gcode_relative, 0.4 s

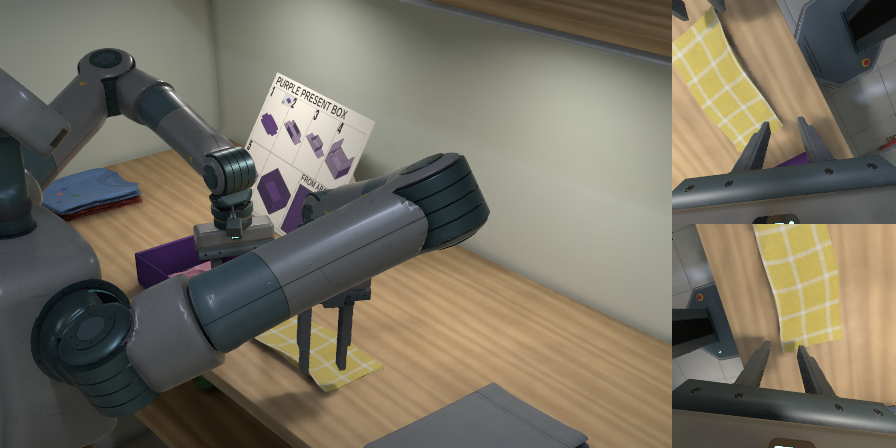R 481 -92 849, -6 6 -100, 93 -37 -8, 49. L 467 125 852, -1 -3 -100, -93 36 0, 50. Base. Camera -379 -1306 1754, 54 73 -41, 80 -60 -3

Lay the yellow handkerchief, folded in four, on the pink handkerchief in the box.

T1 G91 G1 X27.9 Y6.8 Z0.0 A-1.9 B0.8 C-15.3 S51.9
T2 G91 G1 X-0.7 Y-0.5 Z-0.6 A2.2 B-2.1 C-14.9 S50.1
